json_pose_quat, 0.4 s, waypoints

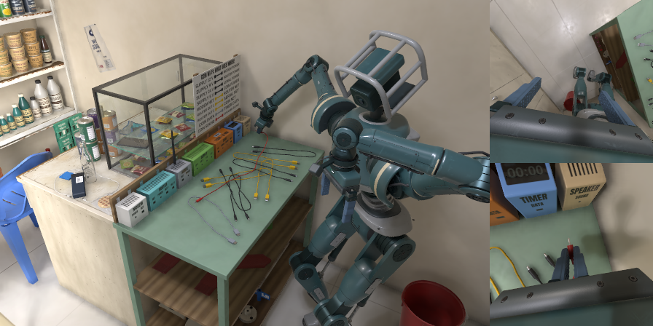R 168 -744 862, 7 -47 -88, -74 -61 27, 10. L 307 281 1174, 0 0 -100, 0 -100 0, 110. Base. Camera 770 980 1800, -25 -81 -53, -96 28 2
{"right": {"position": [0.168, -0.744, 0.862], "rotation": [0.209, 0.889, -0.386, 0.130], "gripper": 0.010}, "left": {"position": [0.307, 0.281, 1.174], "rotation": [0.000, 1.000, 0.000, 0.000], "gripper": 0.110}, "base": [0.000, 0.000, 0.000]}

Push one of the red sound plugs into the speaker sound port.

{"right": {"position": [0.151, -0.821, 0.826], "rotation": [0.213, 0.904, -0.346, 0.132], "gripper": 0.000}}
